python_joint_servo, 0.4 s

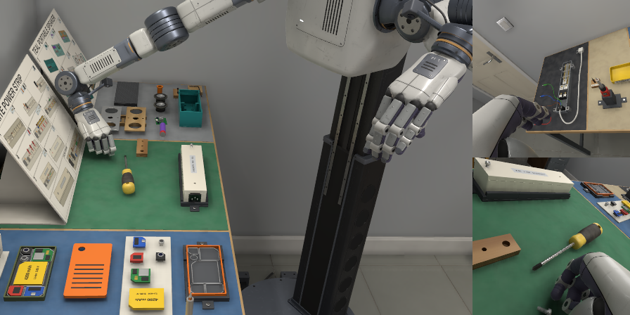R joints 47 31 -41 6 91 -89 -129, 459 -437 3, -17 6 -98, 0 100 6, 9, tips 18 29 107, 18 65 108, 6 43 74, -10 40 66, -21 39 59. L joints -9 75 41 120 78 -89 19, 428 455 466, 0 0 -100, -100 0 0, 96, tips 15 12 123, 21 -106 124, 4 -106 125, -13 -107 122, -28 -104 102. Torso joints 879. Base. Camera 1131 881 846, -58 -65 -49, -78 62 10
right.servo_j([0.822, 0.549, -0.716, 0.099, 1.586, -1.554, -2.248])
right.gripper.move(0.009)
right.move_thumb(0.018, 0.029, 0.107)
right.move_index(0.018, 0.065, 0.108)
right.move_middle(0.006, 0.043, 0.074)
right.move_ring(-0.010, 0.040, 0.066)
right.move_little(-0.021, 0.039, 0.059)
left.servo_j([-0.165, 1.307, 0.709, 2.087, 1.356, -1.558, 0.334])
left.gripper.move(0.096)
left.move_thumb(0.015, 0.012, 0.123)
left.move_index(0.021, -0.106, 0.124)
left.move_middle(0.004, -0.106, 0.125)
left.move_ring(-0.013, -0.107, 0.122)
left.move_little(-0.028, -0.104, 0.102)
torso.move(0.879)
base.move(0.000, 0.000, 0.000)

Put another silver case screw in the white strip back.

right.servo_j([0.640, 0.676, -0.644, 0.472, 1.645, -1.482, -2.113])
right.move_thumb(0.018, 0.030, 0.107)
right.move_index(0.018, 0.064, 0.108)
left.servo_j([-0.164, 1.306, 0.710, 2.087, 1.356, -1.559, 0.333])
